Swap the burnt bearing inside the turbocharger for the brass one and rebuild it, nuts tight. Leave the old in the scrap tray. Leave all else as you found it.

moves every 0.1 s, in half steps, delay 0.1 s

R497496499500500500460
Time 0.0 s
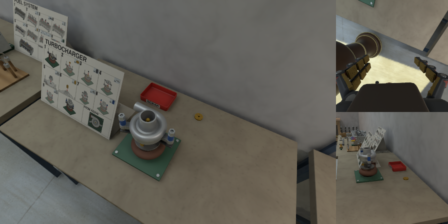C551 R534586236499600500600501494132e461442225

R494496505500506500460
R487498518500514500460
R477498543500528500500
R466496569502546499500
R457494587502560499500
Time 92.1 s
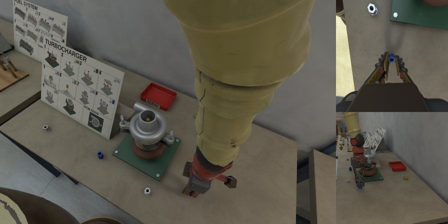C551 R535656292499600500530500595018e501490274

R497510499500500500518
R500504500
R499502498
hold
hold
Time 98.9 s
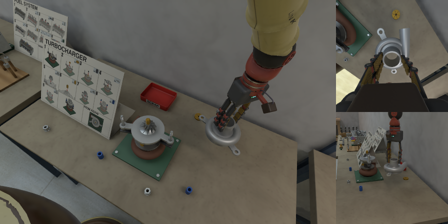C551 R566620337499600500594501535056e500484288

R540590500501524497500
R524580499501520497500
R511564499501514497500
R502542499503508496500
R497524499
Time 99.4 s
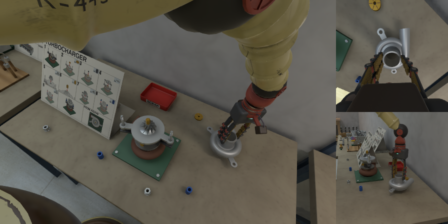C551 R576644338499600499599501516056e509506292

R498510501
R497510499500500500523
R497506499
R496502497
hold
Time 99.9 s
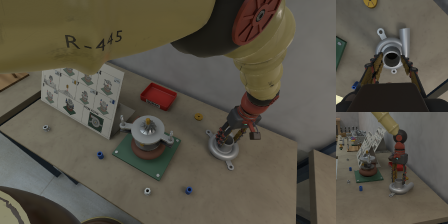C551 R576650338500600500599500515057e510511292

R496500497
hold
hold
hold
hold
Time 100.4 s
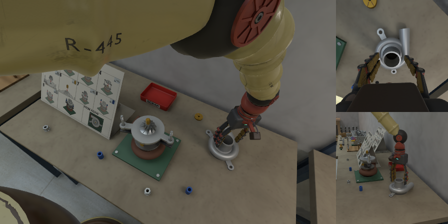C551 R576650338500600500599500515080e510512292

hold
hold
R496494497
hold
R496496497
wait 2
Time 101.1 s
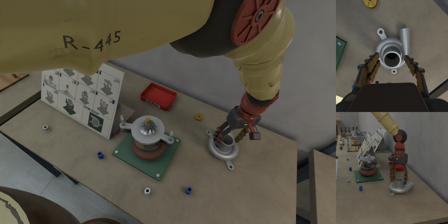C551 R576650338500600500599500515080e510511292

R498482496
R496464497500500500460
R490442498500504500460
R476432497500512500460
R459428498500530500500
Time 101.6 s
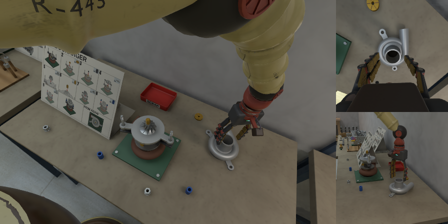C551 R575642338500600500599500513079e509506291

R440434497498548501460
R431440497498566501460
R426448495501578502463
R423452494501586502500
R421456495499586503500
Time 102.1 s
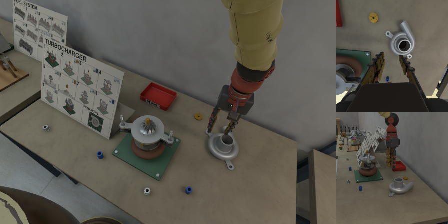C551 R558627337501600500591499459042e499486290

R419458496499586503500
R418460497501586502500
R417462495501586502500
R417462495501586502500
R416466493500586504500
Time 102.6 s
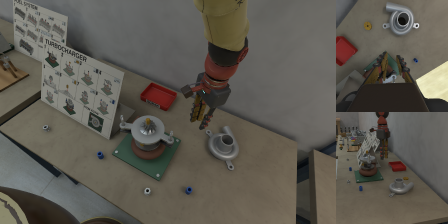C551 R539618337501600500541500409027e485471288

R417468495501588502500
R415470496501588502500
R412472495501586502500
R412474495501586502500
R412480495499584503500
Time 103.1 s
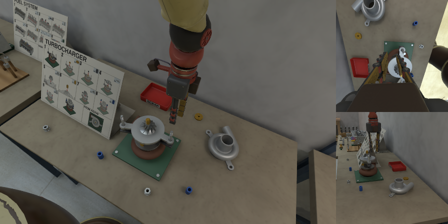C551 R515610336501600500456501410027e472460286

R414486494500574504500
R419496496501558502500
R443510498501538502500
R467524497501520502500
R487528497501508502500
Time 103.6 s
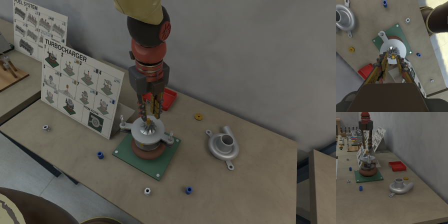C551 R496610335501600500417500445027e461454285

R496524497
R499516498
R498510496500500500472
R496506497
R497502499
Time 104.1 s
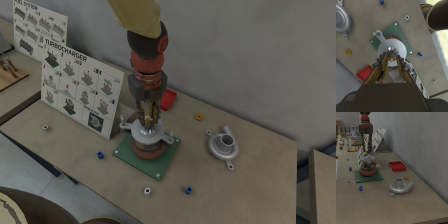C551 R495615335500600500415500447027e462458288

hold
hold
hold
hold
hold
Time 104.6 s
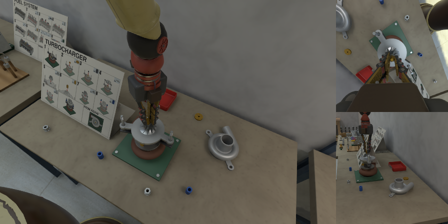C551 R495616335500600500415500447014e463458288

hold
R498496496500456500500
R498496496500414500500
R498496496500396500500
R498496496500394500500
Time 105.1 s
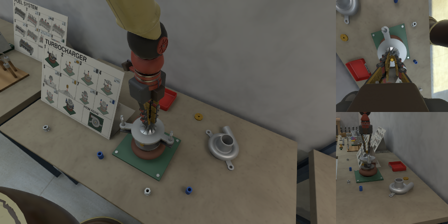C551 R495616335500600500443500418013e463458288

R498496496499394498500
R498496496499394498500
R498496496500396500500
R498496496500396500500
R498496496499394498500
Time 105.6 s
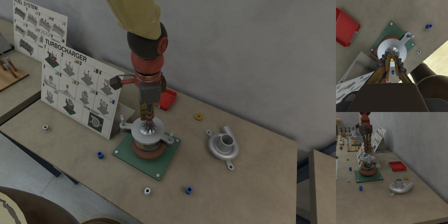C551 R495616335500600500535500406013e463458288

R498496496499394498500
R498496496499394498500
R498496496499396498500
R498496496499396498500
R498496496499394498500
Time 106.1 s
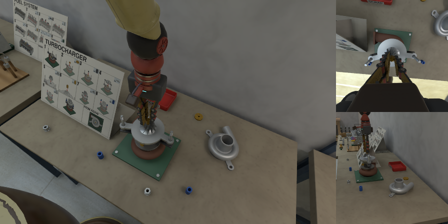C551 R495616335500600500594500467013e463458288

R498496496499394498500
R498496496499394498500
R498496496499394498500
R499496498499394498500
R499496498499396498500
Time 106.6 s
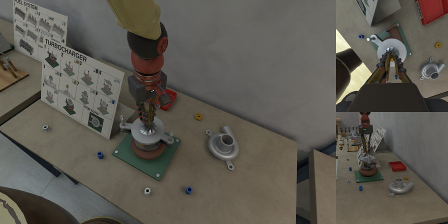C551 R495616335499600500574500567013e463458288

R499496498499396498500
R499496498499394498500
R499496498501394497500
R499496498502396499500
R499496498500402500511
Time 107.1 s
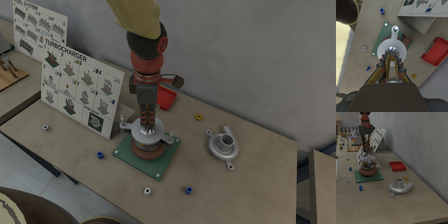C551 R495616335500600500496500600013e463458288

R499496498499432498500
R499496498501466497500
R499496498502488499500
hold
hold
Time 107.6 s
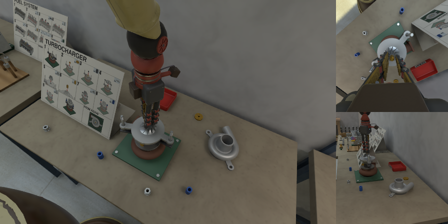C551 R495616335500600500446500584024e463458288

hold
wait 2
R498498496500544500500
R499498498500588500500
R499496498500606500500
R497496499500608500500
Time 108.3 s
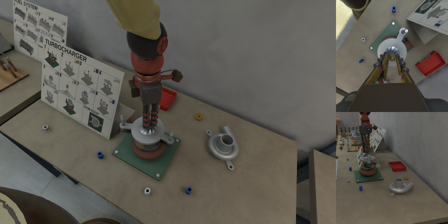C551 R495616335500600500475500597024e463458288

R496496497500608500500
R496496497500608500500
R499496498501606502500
R499498498503606501500
R499498498500608500500
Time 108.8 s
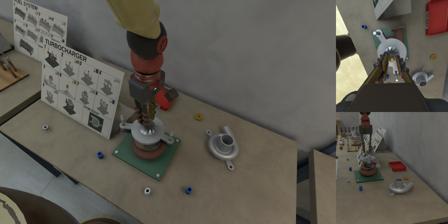C551 R495616335500600500567500574024e463458288

R496496497500608500500
R497496499500606500500
R498496496500606500500
R498496496500608500500
R498496496500608500500
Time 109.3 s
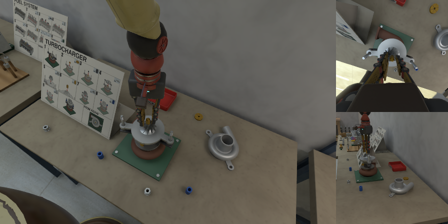C551 R495616335500600500599500485024e463458288

R496498497501608502500
R497498499503606501500
R499496498500606500500
R498496496500608500500
R496496497500608500500
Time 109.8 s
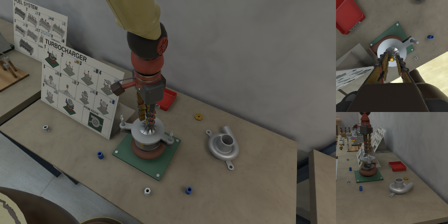C551 R495616335500600500541500409024e463458288

R496496497500606500500
R497496499500606500500
R497498499502608499500
R497498499502608499500
R496496497501606502500
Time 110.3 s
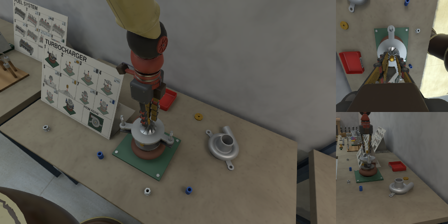C551 R495616335500600499455500411024e463458288

R499496498501606502500
R499496498500602500483
R497496499500576500500
R496496497500544500500
R496498497500518500500
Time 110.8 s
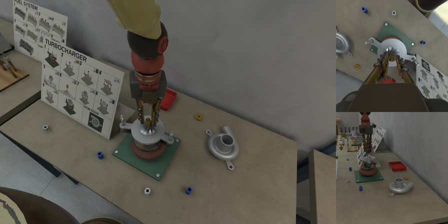C551 R495616335499600500401499489024e463458288

hold
hold
R496496497500500500493
R496496497500500500493
R496496497500494500500
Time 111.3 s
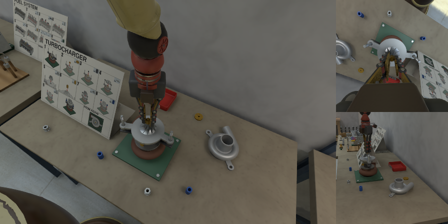C551 R495616335500600500400500498013e463458288

R498496496500456500500
R498496496500416500500
R498496496499396498500
R498496496501394497500
R498496496500394500500
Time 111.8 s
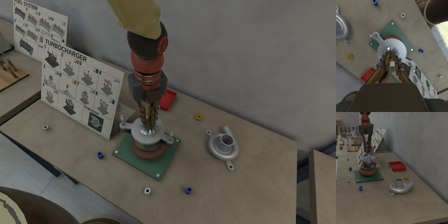C551 R495616335500600500414500449013e463458288

R499496498500392500500
R499496498500392500500
R499496498500392500500
R499496498499392498500
R499496498499394498500
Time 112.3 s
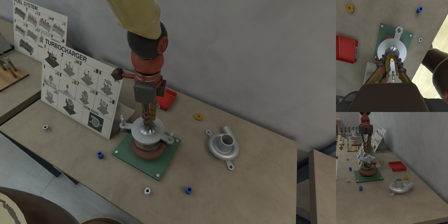C551 R495616335500600500485500401013e463458288

R499496498500394500500
R499496498500392500500
R499496498499392498500
R499496498501392497500
R499496498502392499500
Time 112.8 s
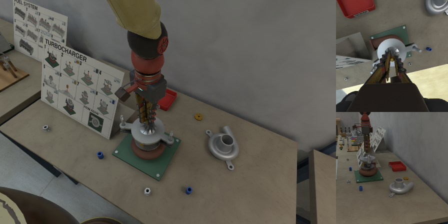C551 R495616335500600500575500433013e463458288

R499496498499392498500
R497496499499394498500
R497496499499394498500
R497496499500392500500
R497496499500392500500
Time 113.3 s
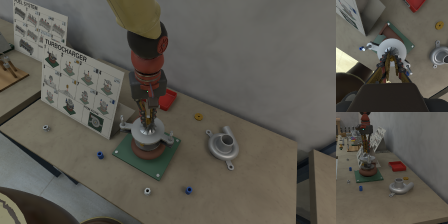C551 R495616335500600500594500535013e463458288

R497496499501394497500
R497496499501394497500
R497496499500392500500
R497496499500392500500
R496496497502392499500
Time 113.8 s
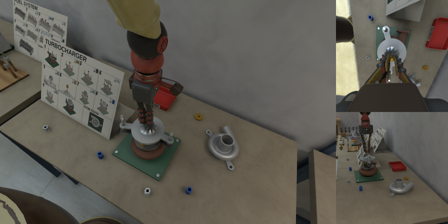C551 R495616335500600500532500595013e463458288

R498496496500398500511
R498496496499426498500
R496496497502456499500
R496496497502480499500
hold
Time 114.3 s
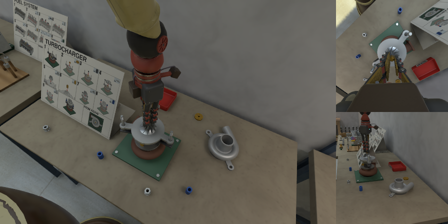C551 R495616335500600500449500586013e463458288

hold
hold
hold
R498498496
hold
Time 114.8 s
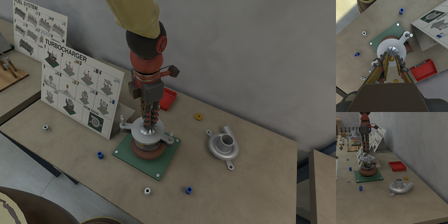C551 R495616335500600500446500584024e462458288

hold
R499496498
hold
hold
R497496499500544500500
R499496498500588500500
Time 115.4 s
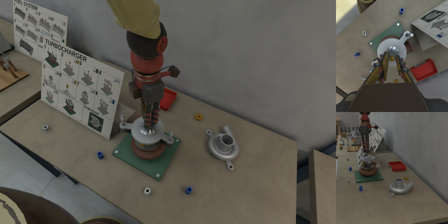C551 R495616335500600500449500586024e463458288

R499498498500606500500
R498498496500606500500
R496496497501608502500
R496496497501608502500
R499496498500606500500
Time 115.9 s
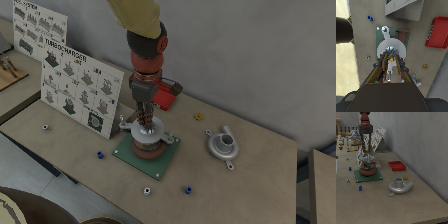C551 R495616335500600500543500590024e463458288

R499498498500606500500
R499496498500606500500
R498498496500608500500
R496496497500608500500
R496496497500606500500
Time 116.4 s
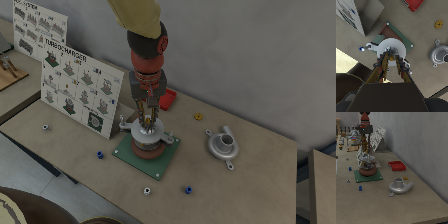C551 R495616335500600500599500514024e463458288

R499496498500606500500
R499498498500608500500
R498498496502608499500
R496496497502606499500
R496496497501606502500
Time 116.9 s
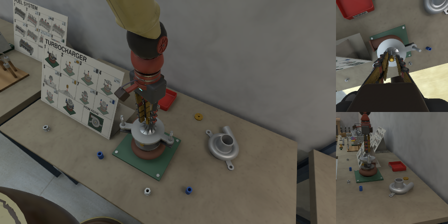C551 R495616335500600500573500432024e463458288

R497496499501606502500
R499496498500608500500
R497496499500608500500
R496496497500606500500
R496496497500606500500
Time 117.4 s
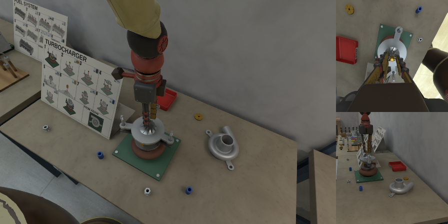C551 R495616335500600500474500403024e463458288

R498496496502606499500
R499498498502608499500
R497498499500608500500
R497496499501602502483
R497496499502574499500
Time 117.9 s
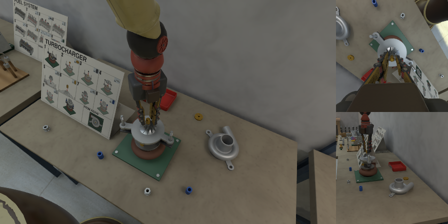C551 R495616335500600499405500468024e463458288

R498496496500542500500
R496496497500518500500
hold
hold
R499498498500500500485
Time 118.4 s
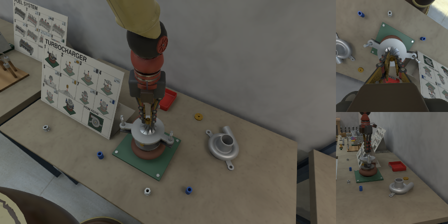C551 R495616335500600500400500497014e463458288

hold
hold
hold
R499496498500492500500
R499496498500456500500
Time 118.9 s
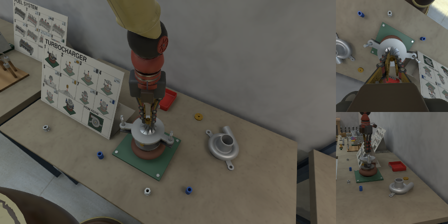C551 R495616335499600500400499496013e463458288

R498496496501418497500
R498496496501398497500
R499496498499392498500
R499496498499392498500
R499496498500392500500
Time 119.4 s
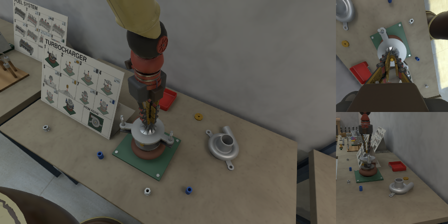C551 R495616335500600500426500433013e463458288

R499496498500394500500
R499496498499394498500
R499496498499392498500
R499496498500392500500
R499496498500394500500
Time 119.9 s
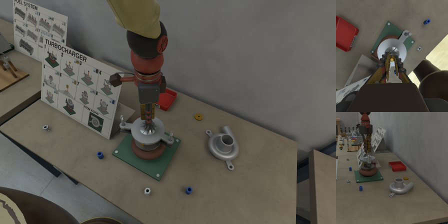C551 R495616335500600500526500403013e463458288

R499496498501394497500
R499496498501392497500
R499496498500392500500
R499496498500394500500
R499496498499394498500
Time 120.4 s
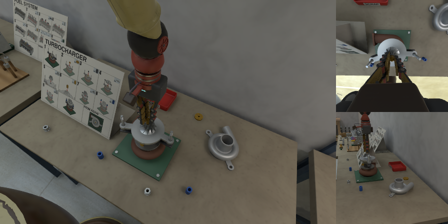C551 R495616335499600500595501468013e463458288

R499496498499392498500
R499496498499392498500
R499496498501392497500
R499496498502392499500
R499496498499394498500
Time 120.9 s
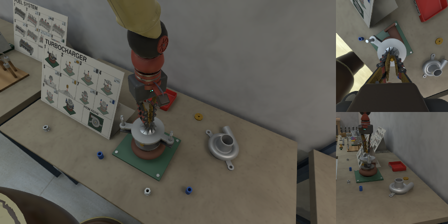C551 R495616335500600500579500562013e463458288

R499496498501394497500
R499496498502392499500
R499496498500392500500
R499496498499394498500
R499496498501398497511
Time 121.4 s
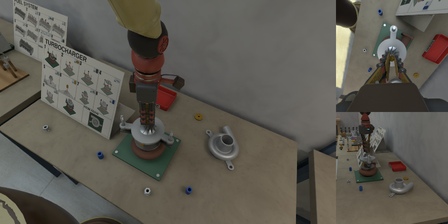C551 R495615335499600500492500600013e463458288

R499496498502424499500
R499496498500456500500
R499496498499482498500
hold
hold
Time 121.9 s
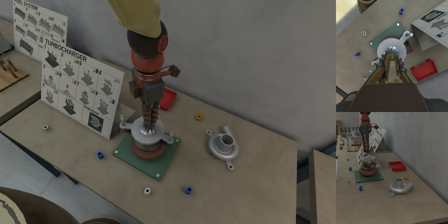C551 R495615335500600500447500584019e463458288

R497498495500500500500
hold
hold
hold
R497496499500544500500
R497496499502588499500
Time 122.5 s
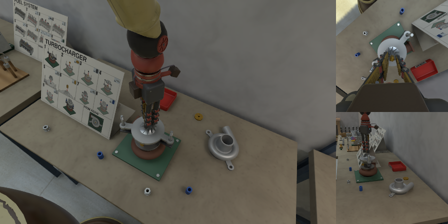C551 R495615335500600500446500584024e463458288

R499496498502606499500
R498496496501606502500
R499496498501606502500
R497498499500606500500
R497498499500606500500
